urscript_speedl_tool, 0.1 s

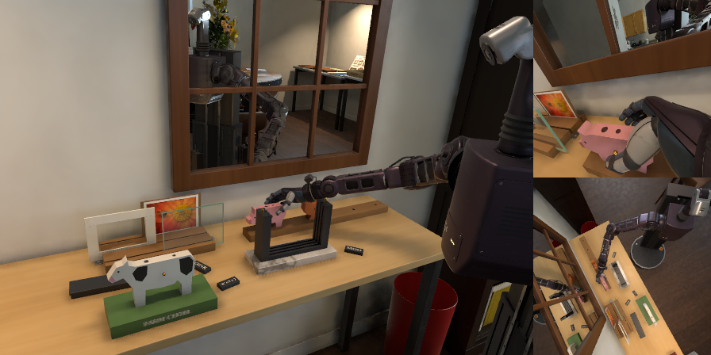R 54 585 1213, -72 57 -39, -47 0 88, 55, tips 8 6 104, 18 73 105, 3 74 105, -10 77 102, -23 78 91. Base. Camera 684, 2 37 93, 100 -6 0

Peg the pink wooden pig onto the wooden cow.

speedl(in_tool([0.002, 0.003, 0.010, 0.00, 0.00, 0.00]), a=5)
rq_move(81)
set_thumb([0.000, 0.000, 0.000])
set_index([0.000, 0.000, 0.000])
set_middle([0.000, 0.000, 0.000])
set_ring([0.000, 0.000, 0.000])
set_little([0.000, 0.000, 0.000])
set_base([0.000, 0.000, 0.00])
